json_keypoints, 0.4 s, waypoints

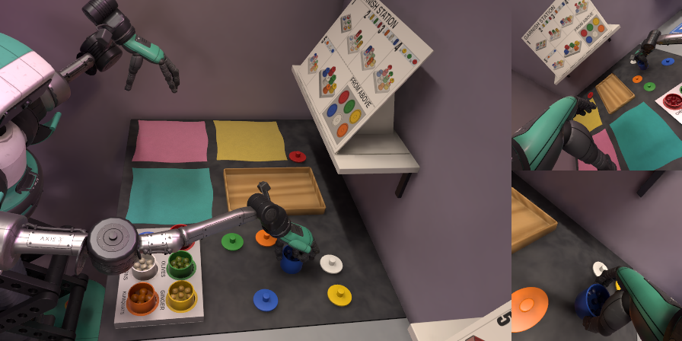R 786 -116 826, 0 0 -100, 100 0 0, 53, tips 15 12 125, 24 80 126, 6 81 125, -9 40 58, -21 40 53. L 418 202 1138, 0 1 -100, -100 -1 0, 96, tips 15 12 123, 21 -106 124, 4 -106 125, -13 -107 122, -28 -104 102. Base. Camera 522 -800 1694, 15 76 -64, 99 -12 10
{"right": {"points": [785.8, -116.3, 945.5, 749.0, -116.4, 825.6, 822.3, -116.1, 825.5], "thumb": [15.2, 12.1, 124.5], "index": [23.5, 80.0, 125.6], "middle": [5.9, 80.9, 125.3], "ring": [-9.5, 40.4, 58.1], "little": [-21.2, 40.0, 52.6]}, "left": {"points": [417.8, 201.4, 1257.8, 359.5, 201.6, 1137.9, 475.5, 202.6, 1137.7], "thumb": [15.1, 12.0, 123.1], "index": [21.1, -105.7, 124.2], "middle": [4.0, -106.2, 125.3], "ring": [-12.5, -106.9, 121.5], "little": [-28.1, -104.4, 102.2]}, "base": [0.0, 0.0, 0.000]}

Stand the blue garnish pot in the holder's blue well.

{"right": {"points": [771.4, -113.8, 987.3, 741.7, -114.6, 867.4, 800.5, -112.8, 867.3], "thumb": [16.0, 27.1, 123.1], "index": [22.6, 72.0, 124.6], "middle": [6.0, 73.7, 124.0], "ring": [-10.5, 41.6, 56.8], "little": [-21.1, 40.8, 51.6]}, "left": {"points": [417.4, 201.4, 1258.0, 359.2, 201.6, 1138.1, 475.2, 202.6, 1138.0]}, "base": [-0.1, 0.0, 0.000]}
